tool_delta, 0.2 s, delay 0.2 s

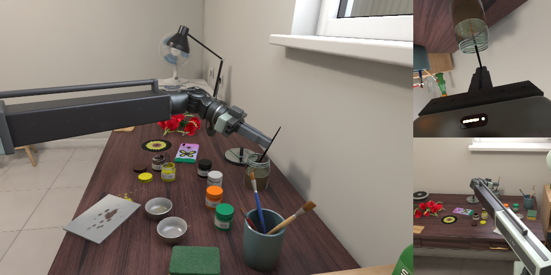R 179 293 670, 82 33 -46, 49 -1 87, 4. Camera 1193, 1 39 92, 100 -3 0

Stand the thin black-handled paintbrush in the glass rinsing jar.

R524500513500512500526
